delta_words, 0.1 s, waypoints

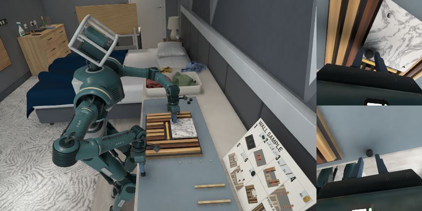R -119 788 703, 0 100 0, 3 0 -100, 35. L 60 780 1078, 0 100 -1, 24 -1 -97, 32. Base. Camera 858, -3 53 85, 100 5 0

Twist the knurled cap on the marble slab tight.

R right 0 tipaway 0 L near 1 ccw 55 B500501500
